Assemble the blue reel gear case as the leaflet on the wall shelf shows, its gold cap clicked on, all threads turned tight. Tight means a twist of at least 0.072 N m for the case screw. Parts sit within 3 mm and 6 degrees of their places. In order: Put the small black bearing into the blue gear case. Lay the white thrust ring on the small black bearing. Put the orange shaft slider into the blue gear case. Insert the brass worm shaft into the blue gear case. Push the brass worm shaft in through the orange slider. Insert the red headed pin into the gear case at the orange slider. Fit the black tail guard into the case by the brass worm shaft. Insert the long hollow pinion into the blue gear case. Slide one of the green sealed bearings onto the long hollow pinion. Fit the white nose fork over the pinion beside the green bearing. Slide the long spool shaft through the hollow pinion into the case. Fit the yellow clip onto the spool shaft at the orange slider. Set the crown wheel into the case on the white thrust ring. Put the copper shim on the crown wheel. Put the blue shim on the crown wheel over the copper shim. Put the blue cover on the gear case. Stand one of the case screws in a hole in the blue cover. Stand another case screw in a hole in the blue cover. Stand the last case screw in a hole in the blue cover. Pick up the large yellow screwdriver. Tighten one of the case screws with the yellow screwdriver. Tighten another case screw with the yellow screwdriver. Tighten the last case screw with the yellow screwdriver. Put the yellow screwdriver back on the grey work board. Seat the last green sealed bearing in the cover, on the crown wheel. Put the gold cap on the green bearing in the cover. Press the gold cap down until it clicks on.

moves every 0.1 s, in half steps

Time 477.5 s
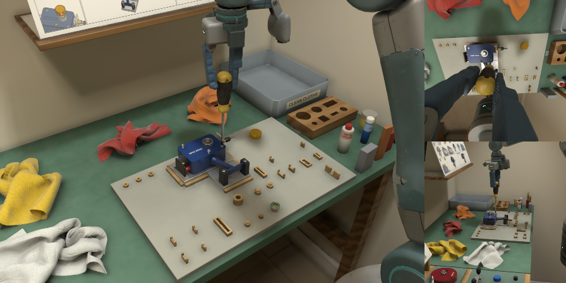C537 R509612448502600497597499525032e551525369

hold
R501502496500502500500
hold
hold
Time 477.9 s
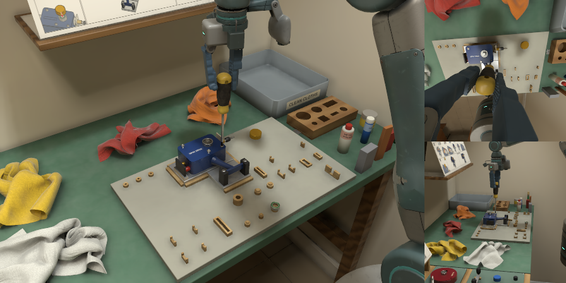C537 R509613448502600497597499523032e551525368

R501502494498520500500
R504502491498542500500
R505502487500562500500
R503502484500574500500
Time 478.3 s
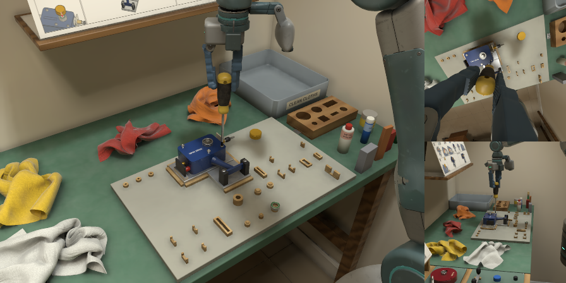C537 R509613447501600497600499498032e552525368

R502502484498580500500
R500502486498580500500
R498502486498580501500
R496502487498582501500
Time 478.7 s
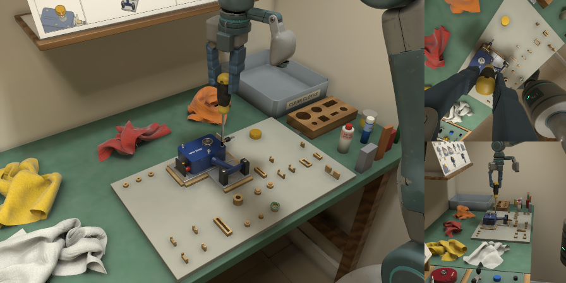C537 R509613445499600497583499444032e553523365

R494502487497582499500
R492502488497582500500
R492502488499582502500
R490502490499582502500
